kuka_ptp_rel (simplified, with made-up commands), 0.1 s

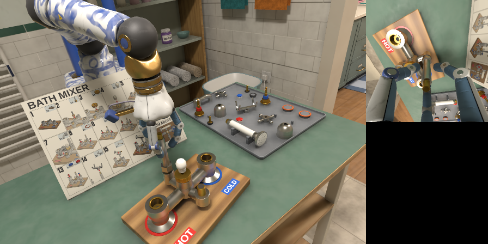R joints 31 62 56 67 -50 74 -118, 646 -42 162, 1 0 -100, -76 65 -1, 32, tips 0 -24 147, 21 12 147, -20 12 146. Torso joints 596. Base. Camera 1072 -220 498, -74 43 -52, 56 82 -13

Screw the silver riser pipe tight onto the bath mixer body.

PTP_REL {A1 0.27, A2 0.33, A3 0.94, A4 0.13, A5 -0.92, A6 0.30, A7 -6.08}
GRIP(22.7)
